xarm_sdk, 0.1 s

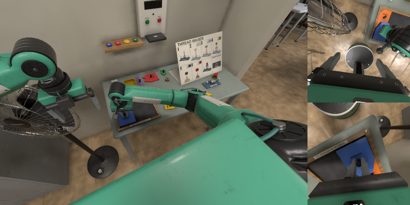R 543 -49 50, 6 0 -100, 33 94 2, 15. L 453 97 296, 0 0 -100, 0 -100 0, 110. Camera 123 -33 658, 55 -27 -79, -44 -90 0
right.set_servo_cartesian([543.5, -49.4, 49.9, 178.9, 3.3, 160.7])
right.set_gripper_position(113)
left.set_servo_cartesian([453.4, 96.8, 296.3, -179.9, 0.1, 0.1])
left.set_gripper_position(850)

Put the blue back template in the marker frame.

right.set_servo_cartesian([543.1, -49.5, 45.0, 179.4, 3.2, 160.7])
right.set_gripper_position(2)
left.set_servo_cartesian([453.5, 97.0, 296.3, -179.9, 0.1, 0.1])
